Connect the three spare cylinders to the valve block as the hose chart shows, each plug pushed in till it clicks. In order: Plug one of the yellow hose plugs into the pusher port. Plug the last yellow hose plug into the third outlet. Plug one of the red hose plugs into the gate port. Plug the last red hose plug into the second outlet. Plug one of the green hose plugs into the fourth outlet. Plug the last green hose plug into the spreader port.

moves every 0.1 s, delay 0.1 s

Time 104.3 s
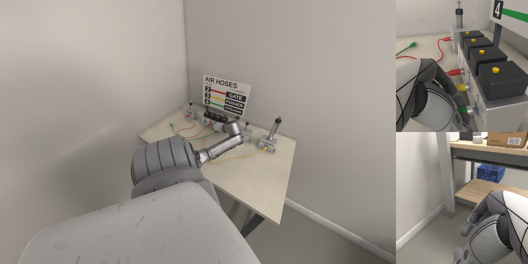C541 R628643207520582554594500466011t517532622i518570624m507547580r489544572e536637132 L540661444524584549587504451001t517463622i519439624m507451568r489453560e487631347 E570541

L503499505t502482493i504516491
L504499505t502479491i504518489
L504499506t502477489i504520488
L504499507t503474488i505522487
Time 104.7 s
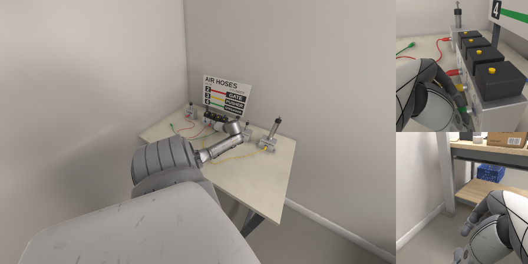C541 R628643207520582554594500466011t517532622i518570624m507547580r489544572e536637132 L541661445524584549587504451001t517463622i519440623m507451568r489453560e489631348 E570541

Lt503474488
Lt503475489i505522486
L502499504t503475488
Lt503475488
Lt503475488
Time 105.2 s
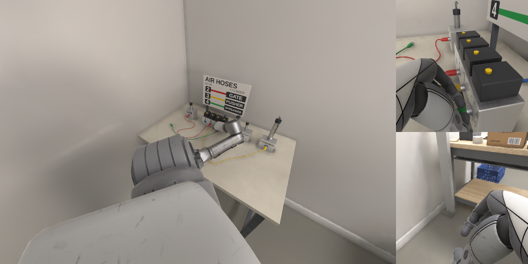C541 R629643207520582554594500466011t517532622i518570624m507547580r489544572e536637132 L542661446524584549587504451001t518463622i519440622m507451568r489453560e490630349 E570541

L501499502t503475489
L500499500t503475489
L499499499t503475489
L499499498t503475488
Lt503475488
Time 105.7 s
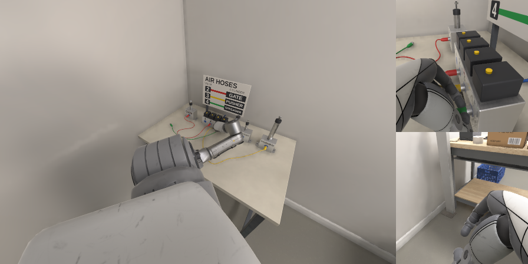C541 R628643207520582554594500466011t517532622i518570624m507547580r489544572e536637132 L542661446524584549587504451001t517463622i519440622m507451568r489453560e489631348 E570541

L499499499t502477490i504520488
Lt502482493i503515492m500500499r500499499
Lt501488496i502510496
Lt501488496
Lt501491497i501507497
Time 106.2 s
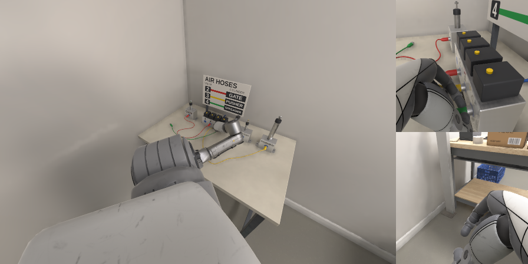C541 R628643207520582554594500466011t517532622i518570624m507547580r489544572e536637132 L541661446524584549587504451001t517463622i520440623m507451567r489453559e489631348 E570541

Lt500497499i500503499
Lt500501500i500500499
hold
Lt500501500i500500499
Li500499500
Lt500503500i500497500
Lt499505499i499493500m500501504r500502504
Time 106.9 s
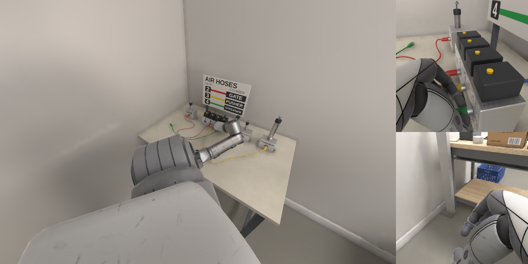C541 R628643207520582554594500466011t517532622i518570624m507547580r489544572e536637131 L541661446524584549587504451004t517465623i519438623m507451567r489453559e489631348 E570541

Li498492500m500502508r500502505
Lt500502500i499495501m499502509r500501505
Lt500499501m499501508r500501506
L499495498t500499500m500500505r500501506
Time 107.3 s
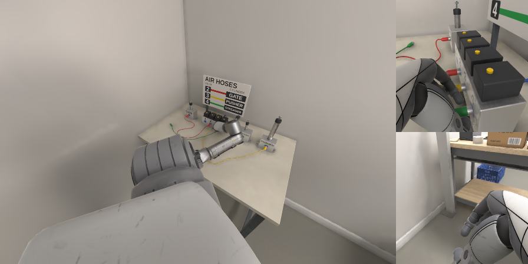C541 R628643207520582554594500466011t517532622i518570624m507547580r489544572e536637131 L541661445524584549587504451012t516469622i518431623m507453572r489454563e489631348 E570541

L499492497t500499500i500501500m500500503r500501505
L497486496m500500502r500501503e495498503
L495481493
L491479488
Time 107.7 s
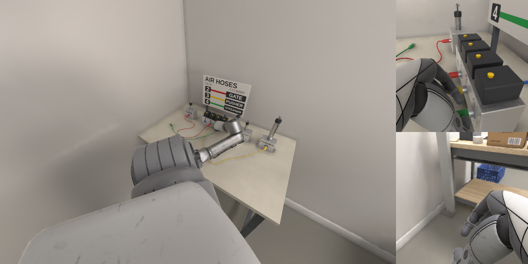C541 R628643207520582554594500466011t517532622i518570624m507547580r489544572e536637131 L541658445524584549587504451010t517468622i518430624m507453579r489456570e487630348 E570541

L488480484
L487481482
L487483481
L490488485
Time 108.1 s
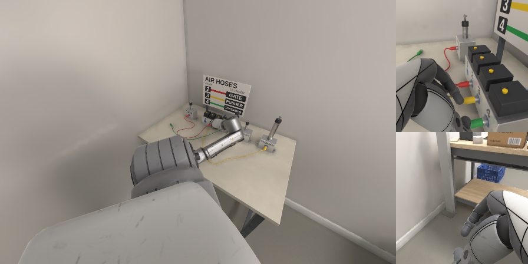C541 R628643207520582554594500466011t517532622i518570624m507547580r489544572e536637131 L537650439524583549587504450010t517468622i518430624m507453580r489456571e482632346 E570541

L493494490
L497497495
hold
hold
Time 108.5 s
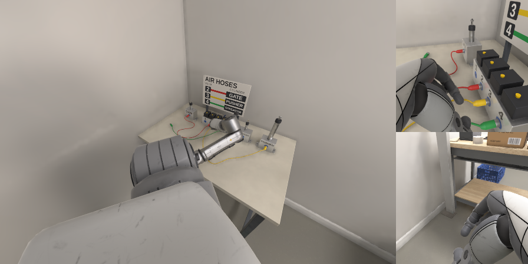C541 R628643207520582554594500466011t517532622i518570624m507547580r489544572e536637132 L534646434524584549587504450010t517468622i518430624m507453580r489456571e479633344 E570541

hold
L506499495500504500500e497499502
L523499483499514501500e494500500
L543499465498526501500e491503495
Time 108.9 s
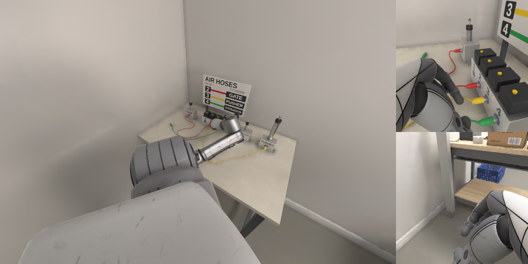C541 R628643207520582554594500466011t517532622i518570624m507547580r489544572e536637131 L536646433526584548584504446010t517468622i518430624m507453580r489456571e479633344 E570541

L562500443498538501500e488505491
L572501417498549501500e484506488
L572502392497555501500e480506486
L561499374497557499500e479505486
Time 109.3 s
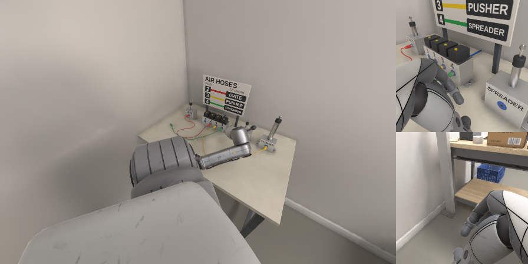C541 R628643207520582554594500466011t517532622i518570624m507547580r489544572e536637132 L564647403545586523539504408010t517468622i518430624m507453580r489456571e474635341 E570541

L544494368496555497500e478505486
L526490376496549495500
L511488399496539494500
L503489431496527495500
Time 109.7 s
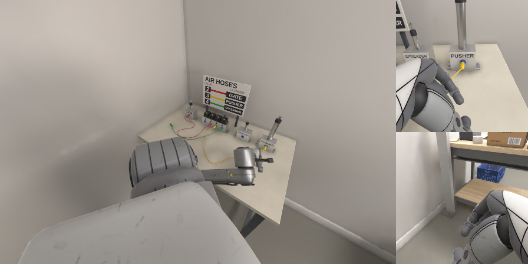C541 R628643207520582554594500466011t517532622i518570624m507547580r489544572e536637132 L582645349550585483466502406010t517468622i518430624m507453580r489456571e466637335 E570541

L499494465496514497500
L499497489
hold
L499499500499501499500
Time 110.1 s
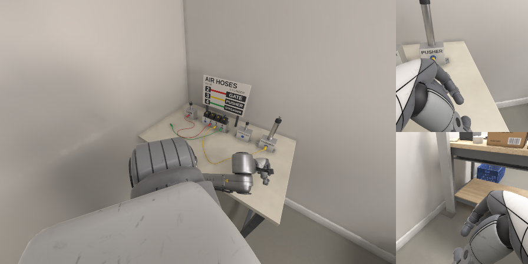C541 R628643207520582554594500466011t517532622i518570624m507547580r489544572e536637132 L582643335549582472451500413010t517468622i518430624m507453580r489456571e463637333 E570541

hold
L499499500 B500500501
B501501506
B501503514
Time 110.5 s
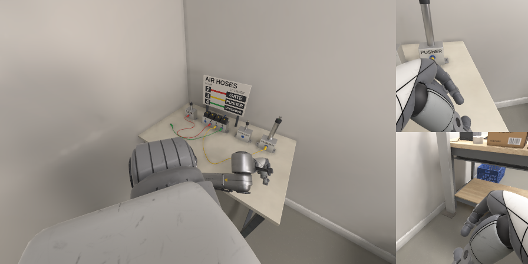C541 R628643207520582554594500466011t517532622i518570624m507547580r489544572e536637132 L582643335550582471450500414010t517468622i518430624m507453580r489456571e463637334 E570541

B502505522
B503507529
B504508536
B504510543
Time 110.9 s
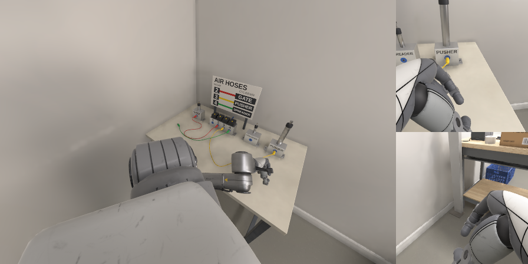C541 R628643207520582554594500466011t517532622i518570624m507547580r489544572e536637132 L582643335550582471450500414010t517468622i518430624m507453580r489456571e463637334 E570541

B504511550
B505512555
B505514561
B505515566
